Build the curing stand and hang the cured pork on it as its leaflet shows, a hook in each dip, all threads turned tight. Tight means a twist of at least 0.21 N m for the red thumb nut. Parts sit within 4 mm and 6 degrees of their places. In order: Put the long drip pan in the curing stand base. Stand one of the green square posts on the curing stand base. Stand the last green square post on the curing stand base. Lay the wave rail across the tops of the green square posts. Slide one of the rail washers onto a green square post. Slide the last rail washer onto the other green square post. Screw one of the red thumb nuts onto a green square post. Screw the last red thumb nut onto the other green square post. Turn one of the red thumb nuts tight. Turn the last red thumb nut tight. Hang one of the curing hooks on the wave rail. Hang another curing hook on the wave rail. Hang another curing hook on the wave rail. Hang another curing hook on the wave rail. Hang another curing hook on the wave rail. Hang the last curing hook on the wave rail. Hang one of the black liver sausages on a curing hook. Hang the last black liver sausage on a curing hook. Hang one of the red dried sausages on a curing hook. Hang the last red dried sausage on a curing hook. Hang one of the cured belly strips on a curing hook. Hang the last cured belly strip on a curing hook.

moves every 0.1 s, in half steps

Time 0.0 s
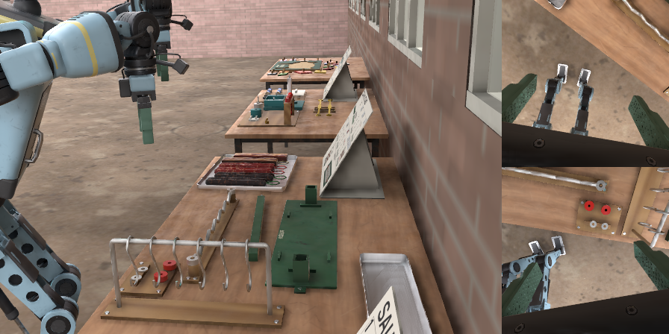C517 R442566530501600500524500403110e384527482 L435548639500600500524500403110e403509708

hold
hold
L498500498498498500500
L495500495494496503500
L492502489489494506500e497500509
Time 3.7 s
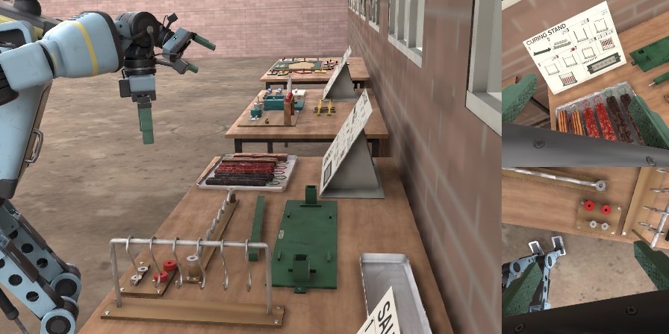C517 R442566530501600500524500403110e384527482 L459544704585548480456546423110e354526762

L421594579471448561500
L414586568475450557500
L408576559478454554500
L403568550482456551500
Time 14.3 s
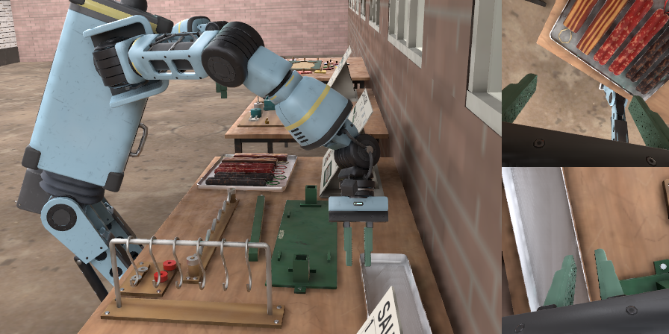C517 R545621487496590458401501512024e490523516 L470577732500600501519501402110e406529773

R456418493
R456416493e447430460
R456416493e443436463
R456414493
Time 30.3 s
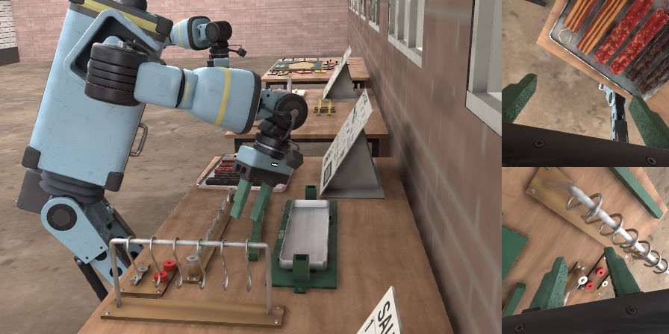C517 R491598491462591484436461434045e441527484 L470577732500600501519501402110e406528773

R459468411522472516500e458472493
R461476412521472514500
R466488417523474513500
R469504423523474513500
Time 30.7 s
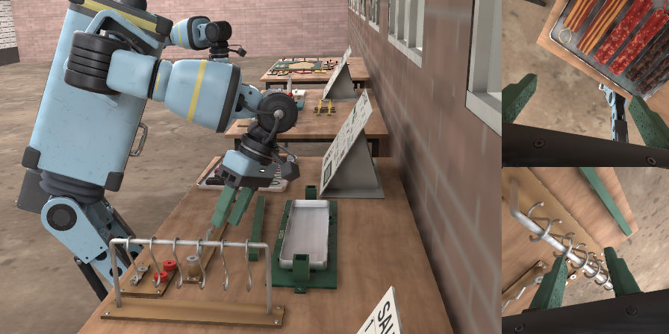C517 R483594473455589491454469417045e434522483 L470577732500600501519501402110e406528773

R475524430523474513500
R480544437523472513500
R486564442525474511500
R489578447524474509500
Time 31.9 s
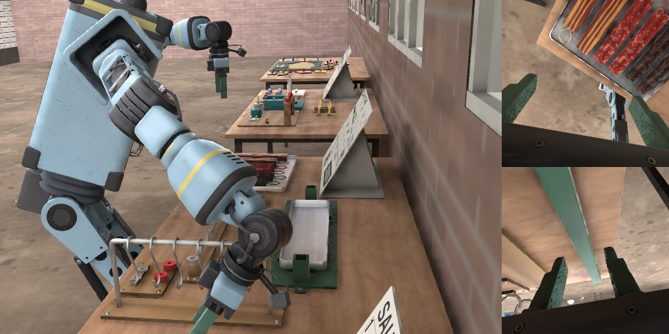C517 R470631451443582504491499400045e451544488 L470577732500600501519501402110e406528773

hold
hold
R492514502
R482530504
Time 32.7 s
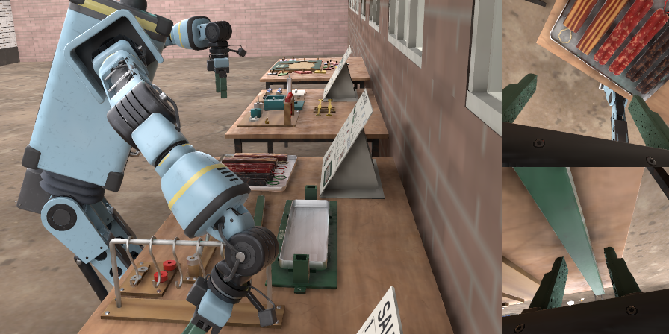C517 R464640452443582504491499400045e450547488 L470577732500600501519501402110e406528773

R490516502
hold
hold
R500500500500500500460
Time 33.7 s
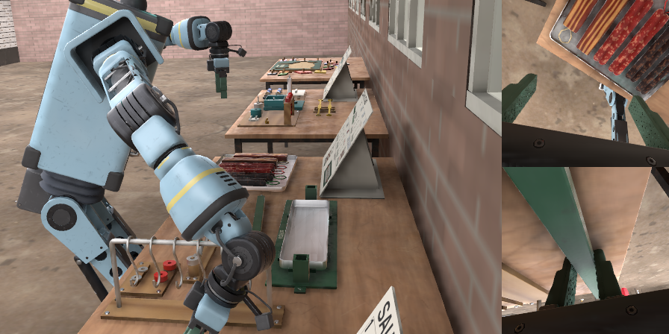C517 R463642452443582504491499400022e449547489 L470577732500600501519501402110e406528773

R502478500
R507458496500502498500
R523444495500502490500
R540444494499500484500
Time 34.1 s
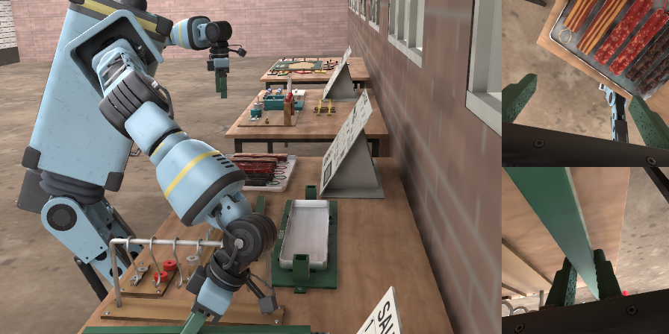C517 R467633451447585504491499400022e447541487 L470577732500600501519501402110e406528773

R545454490498500482500
R539472492499502484500
R523486495
hold
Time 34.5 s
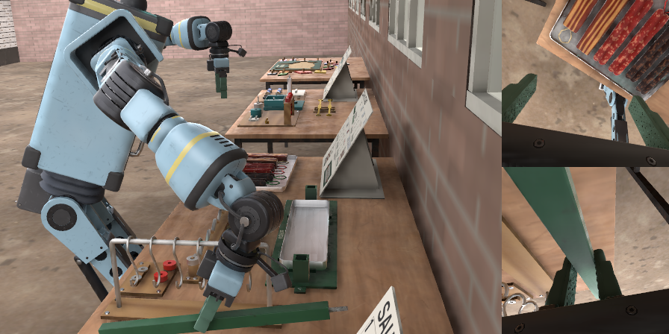C517 R473628450455589504490499401022e446537486 L470577732500600501519501402110e406528773

hold
hold
hold
R522488495498500490500
R547474490498500480500
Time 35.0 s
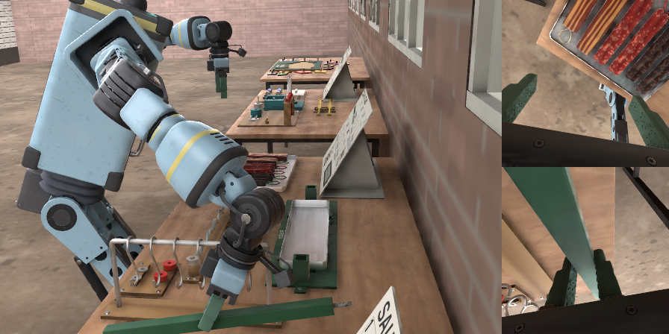C517 R476626449459591503490499401022e445536486 L470577732500600501519501402110e406528773

R569460487496502472500
R581454489495502468500
R587450494496502464500
R586446500496502464500
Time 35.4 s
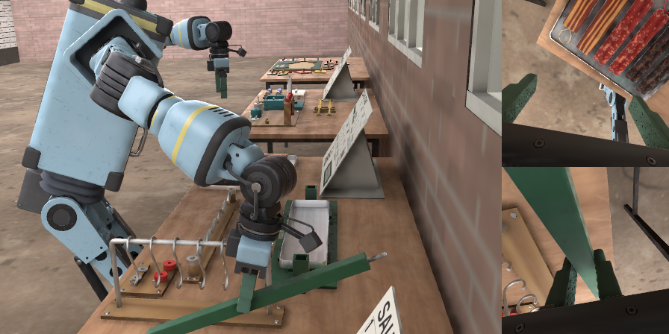C517 R494617447482598500488498401022e444532485 L470577732500600501519501402110e406528773

R583444505496502464500
R583444513496502464500
R581440518496502464500
R579438524496500464500e476482495
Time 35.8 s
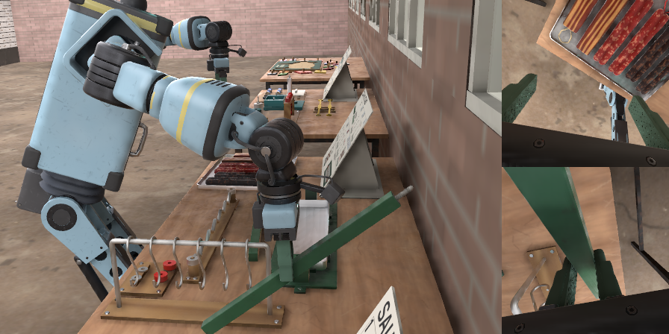C517 R512605449508600497487498401022e441528484 L470577732500600501519501402110e406528773

R572438530496502464500
R567440535498502464500
R556444541498502464500
R546446552498502464500
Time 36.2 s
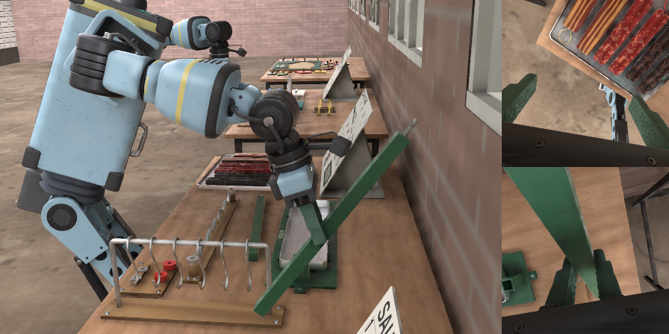C517 R525592457535593494485499401022e436523483 L470577732500600501519501402110e406528773

R531448561498502464500
R519452570498502464500
R503458581499502465500
R488462588497500468500
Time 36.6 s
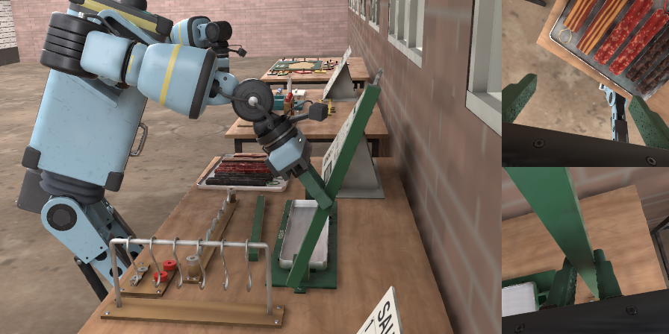C517 R529583473559580491484501401022e425515484 L470577732500600501519501402110e406528773

R478468590498500470500e449464509
R472474590500500473500e446490505
R470478590500500473500e443518500
R468476591500500471500e443536500
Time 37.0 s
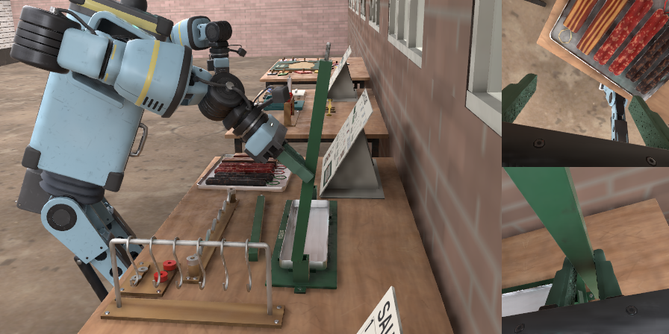C517 R523577493575566490484503401022e413512485 L470577732500600501519501402110e406528773

R470484588500500473500e451550498
R471496584501500475500
R481514563500500480500
R491534533500500490500
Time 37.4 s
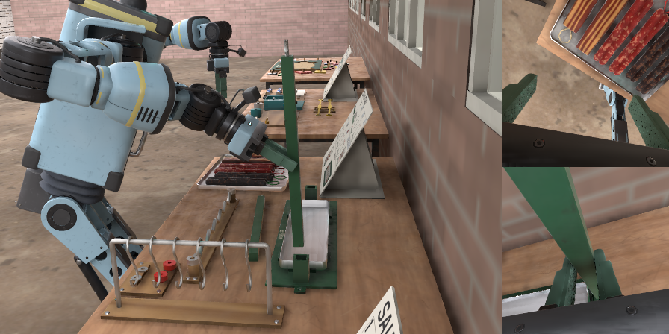C517 R518578508585552490485505401022e405524485 L470577732500600501519501402110e406528773

R498532511499500496500
hold
hold
hold
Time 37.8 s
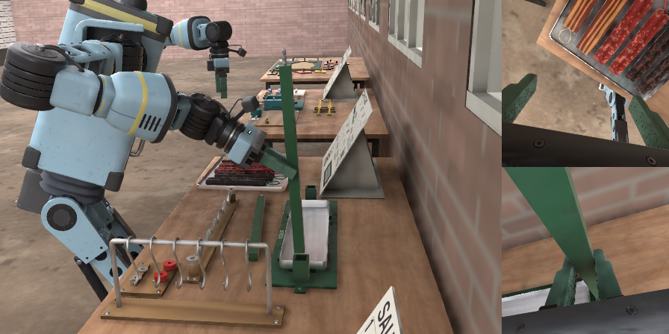C517 R518581509585552490485505401022e406526484 L470577732500600501519501402110e406528773

R500504500
R502512500
R502514502
R502512502500498498500
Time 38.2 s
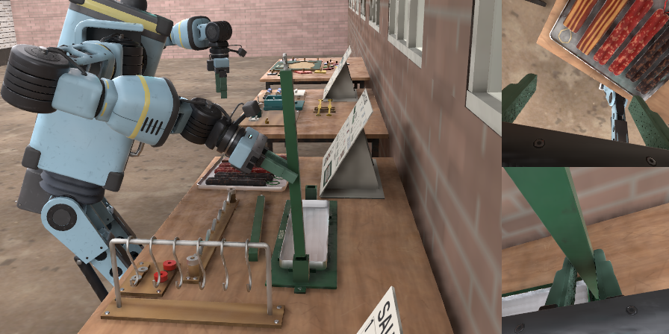C517 R519584509585552490485505401022e406528484 L470577732500600501519501402110e406528773

R500510500
R500506500
R498502498
R495500497
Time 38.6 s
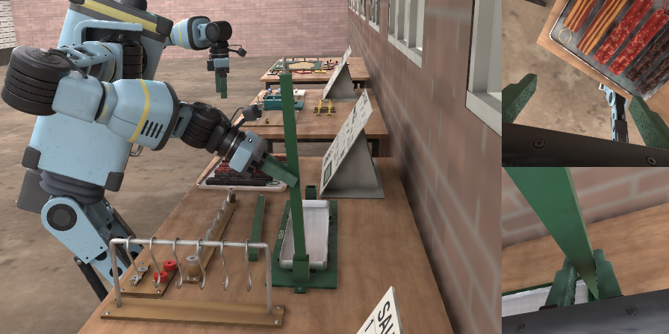C517 R519585509585551490486505401022e407528484 L470577732500600501519501402110e406528773

R493500495
R493502495
hold
R498504498
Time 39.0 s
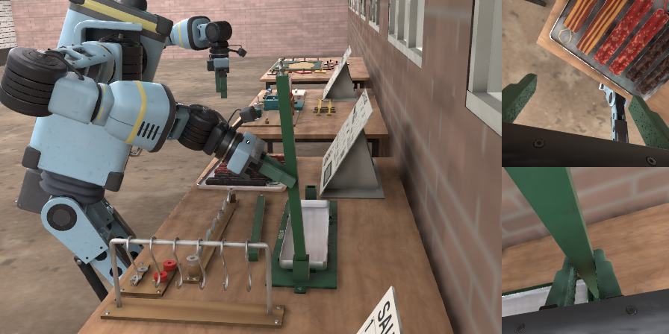C517 R518585508586550491486506401022e405529484 L470577732500600501519501402110e406528773

R505504505495502507500
R512506510492500510500
R517506513492500510500
R517504511494500509500
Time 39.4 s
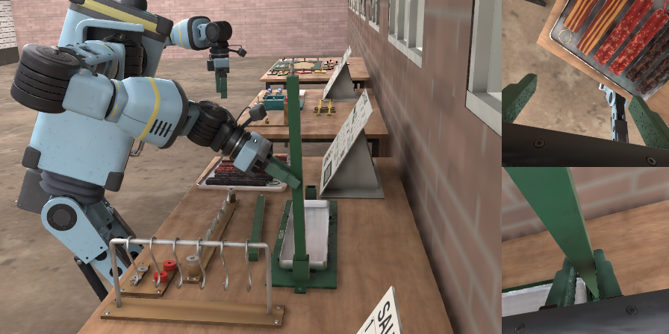C517 R521587510582555488485501401022e411528483 L470577732500600501519501402110e406528773

R510500508495500505500
hold
hold
hold
hold
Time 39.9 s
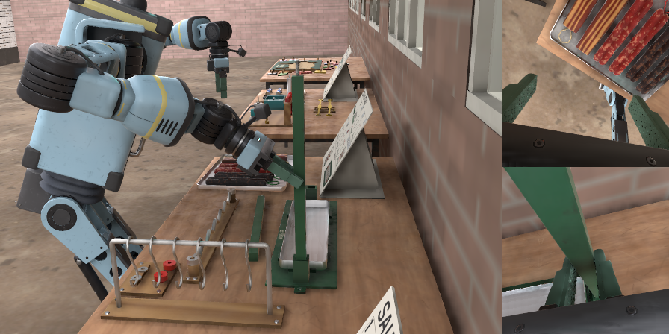C517 R522587511581557487485499401022e414527483 L470577732500600501519501402110e406528773

R500512502
R500526500
R500534500
R500532500
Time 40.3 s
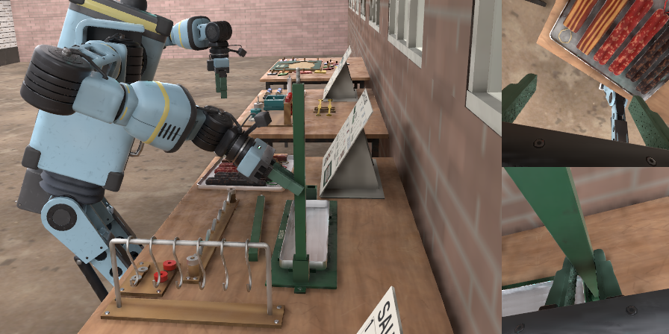C517 R522592511581557487485499401022e416528483 L470577732500600501519501402110e406528773

R500532500
R500528500
R498516500
R498504500
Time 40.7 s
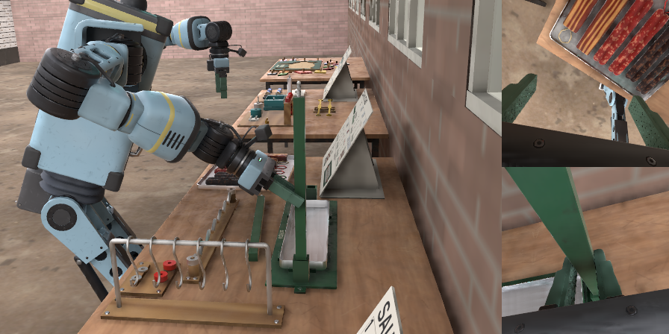C517 R522597511582556487485499401022e419530482 L470577732500600501519501402110e406528773

hold
hold
R500504500500500502523
hold
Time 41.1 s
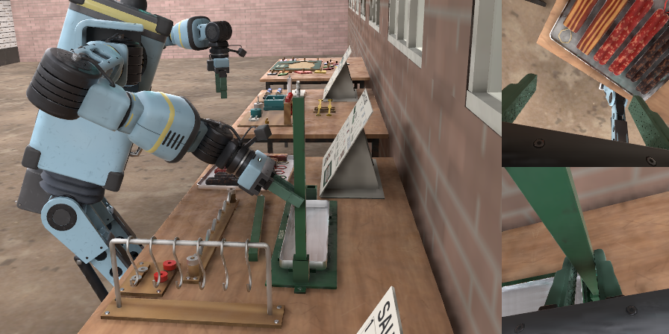C517 R522597511582556487485499401028e419530482 L470577732500600501519501402110e406528773

hold
hold
R496498501
R476484503
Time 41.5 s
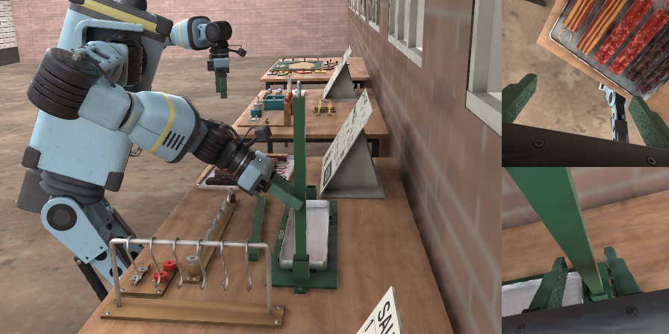C517 R521598511581557487485499401045e419530482 L470577732500600501519501402110e406528773

R457476509500502500500
R452504522502506502500e472504502
R458544535505512505500e516518499
R476574540506516507500e569520496
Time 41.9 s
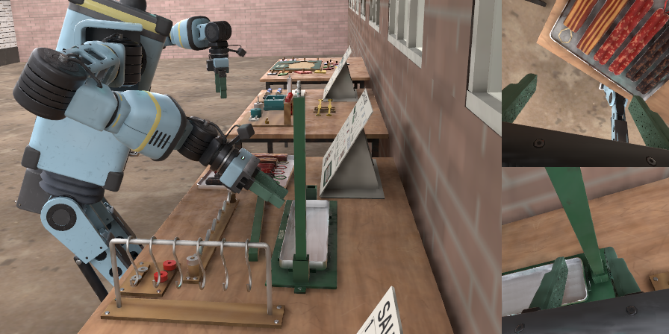C517 R512599516580558484480501402045e414530483 L470577732500600501519501402110e406528773

R490588541504518509500e619516501
R499592545504522509500e650522513
R504582556506524509500e653536529
R516540566508528509500e631538538
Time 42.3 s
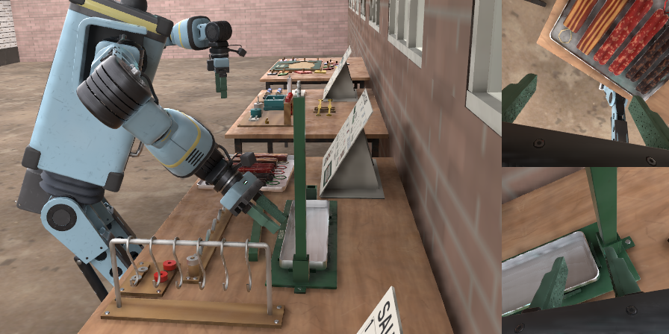C517 R512618526574563476466503406045e443536485 L470577732500600501519501402110e406529773

R524494573508530510500e609528542
R527452568506528511500
R529428561504524507500
R525424562504522507500
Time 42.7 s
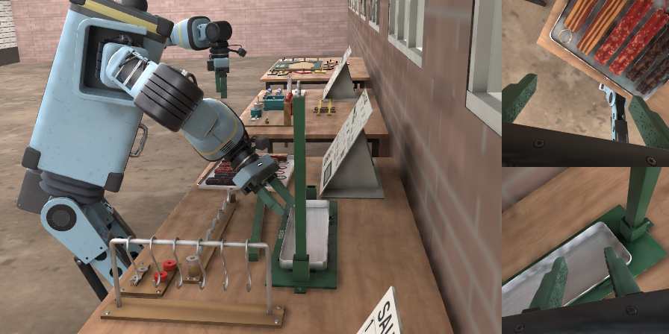C517 R518610540563569465447506416045e463539493 L470577732500600501519501402110e406529773

R517434572504524507500e585490556
R503458583503526505500e601496581
R489484592501526506500e602510597
R475512593501524504500e589530604
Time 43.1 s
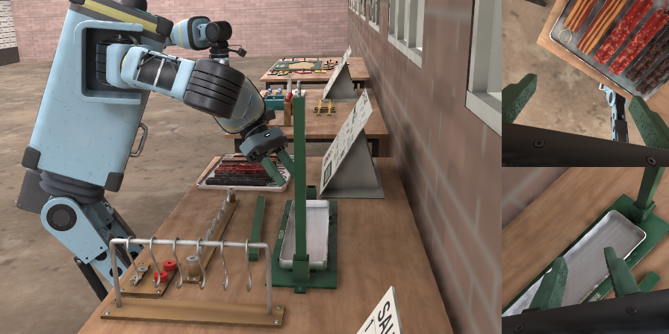C517 R519601558552573456432505427045e483539508 L470577732500600501519501402110e406529773

R463530587501522504500e571544604
R458542582501520504500e554552601
R459544578500518502500e543546599
R469538564500514500500e534526585
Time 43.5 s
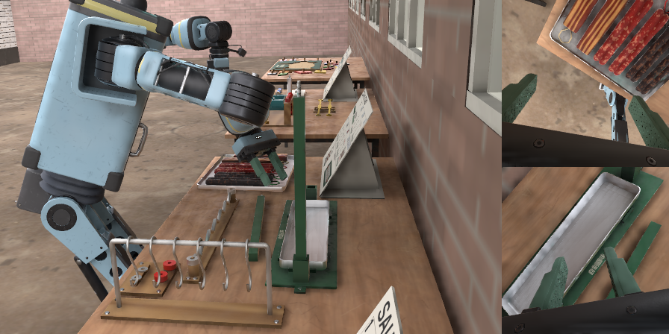C517 R511609577544574449421504439045e496548530 L470577732500600501519501402110e406528773

R475530546500510502500e524512564
R487514525e511504534
Re502500510
hold
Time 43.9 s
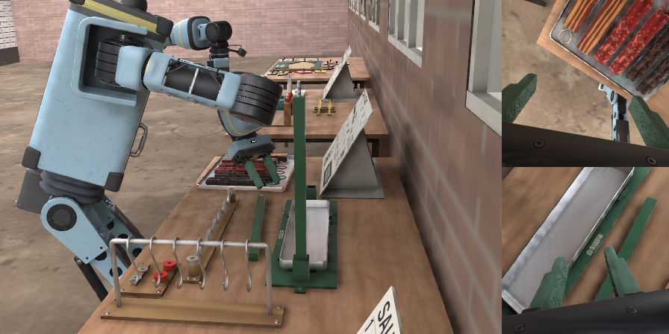C517 R507613583541575448418504442045e500550539 L470577732500600501519501402110e406528773

hold
B500500499
R500500500 B501503491
B502508475
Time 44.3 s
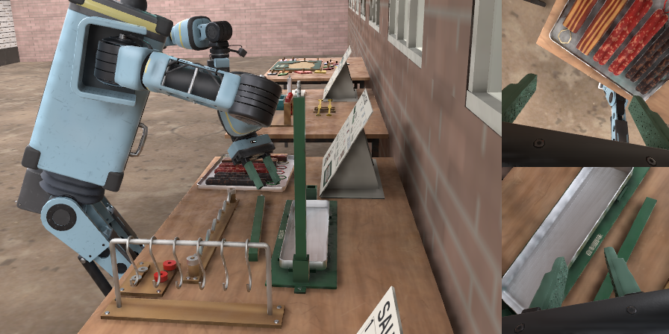C517 R507613582540575448418504443045e499550538 L471577732500600501518501402110e407528773

B504514458
B506519445
B507521437
B507521434
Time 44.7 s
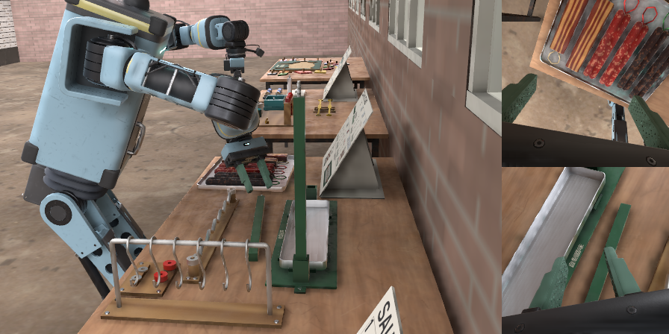C517 R500613574532575442410504456045e485550532 L487577727500600501503501400110e431528777

B507520437
B506518446
B504514459
B502508475
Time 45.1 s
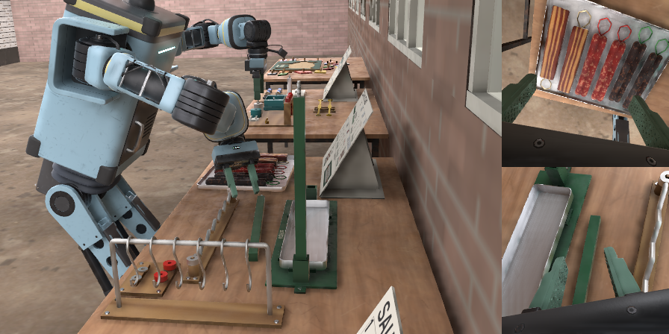C517 R492613566522575438404504471045e470550527 L504577719500600501486501401110e456528778

hold
hold
hold
hold
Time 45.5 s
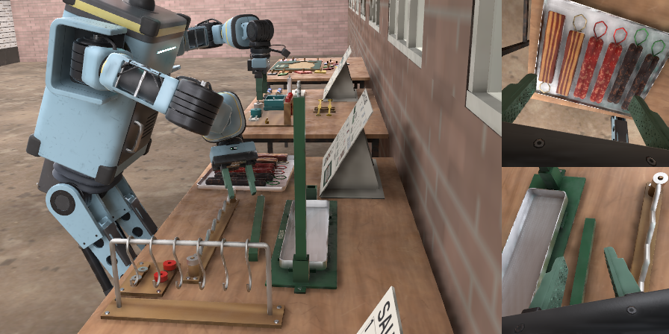C517 R491613565521575437404504473045e469550526 L506577718500600501485501401110e459528778

hold
R506506522503506501500
R511514545506514501500e525516541
R516522565507520503500e534520559
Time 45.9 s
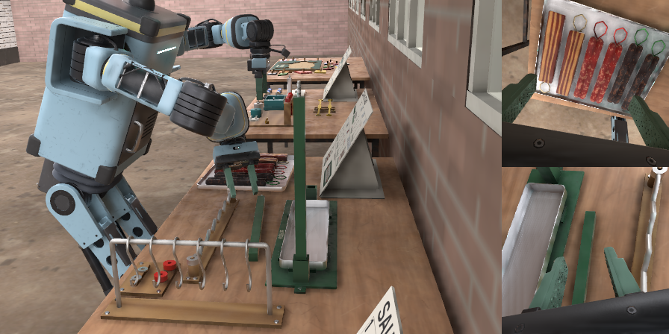C517 R492614570517576438403504478045e471552530 L506577718500600501485501401110e459528778

R521526576508524505500e538514573
R522526582509528504500e544494583
R522530578509528504500e538498580
R519542558507524503500e516524561
